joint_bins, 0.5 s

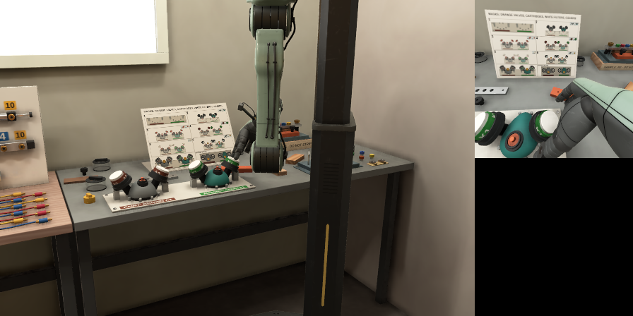R joints 84 -15 130 27 -91 7, 249 -296 106, 40 31 -87, 29 -94 -20, 81, tips 20 -13 147, 20 122 149, 8 52 89, -13 49 79. Torso joints 705. Base. Camera -92 1337 568, 19 -94 -27, -98 -20 0

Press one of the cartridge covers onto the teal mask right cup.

134 154 136 129 97 137 124 128 144 129 128 114 129 128 128 128 128 128 128 128 128 128 128
